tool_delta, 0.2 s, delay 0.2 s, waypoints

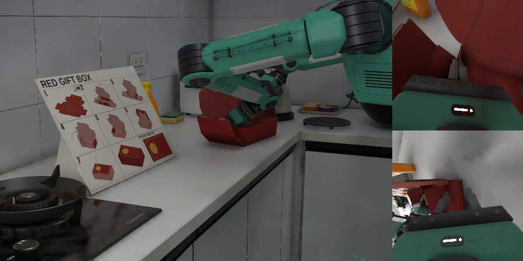R 218 320 1971, -57 77 -29, 46 59 66, 44. L 74 366 1774, -69 65 32, 43 1 90, 2. Base. Camera 400, 0 20 98, 100 0 0

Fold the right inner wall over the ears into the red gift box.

R491468528496506499501 L498500503500501500498 B500500500
